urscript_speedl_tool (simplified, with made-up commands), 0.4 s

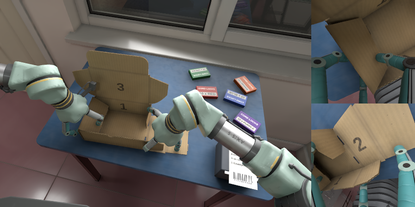R 14 575 268, -32 94 13, 23 21 -95, 132, tips 0 -105 133, 71 40 148, -30 19 148. L -220 576 329, 16 98 10, 98 -14 -17, 60, tips 0 38 139, 33 -19 139, -33 -19 139. Base. Camera 620, 2 81 58, 100 -2 0

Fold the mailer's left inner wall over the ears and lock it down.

right: speedl(in_tool([0.000, 0.000, 0.000, 0.00, 0.00, 0.00]), a=5)
right: rq_move(45)
right: set_thumb([0.000, 0.000, 0.000])
right: set_index([0.000, 0.000, 0.000])
right: set_middle([0.000, 0.000, 0.000])
left: speedl(in_tool([-0.022, -0.017, 0.048, 0.22, -0.01, 0.00]), a=5)
left: rq_move(148)
left: set_thumb([0.000, 0.000, 0.000])
left: set_index([0.000, 0.000, 0.000])
left: set_middle([0.000, 0.000, 0.000])
set_base([0.000, 0.000, 0.000])
